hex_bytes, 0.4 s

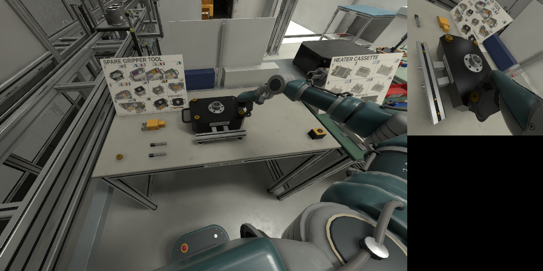R 184 465 504, -2 100 0, -74 -1 67, 12, tips 14 28 124, 15 65 125, 7 45 64, -10 42 57, -22 41 52. Base. Head -17 52. Camera 1422, 0 79 61, 100 0 0

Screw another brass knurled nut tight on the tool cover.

800800800800800800E957268597FF8CB7A97FF8007FF82680280181E80B7FF81B800800800800800
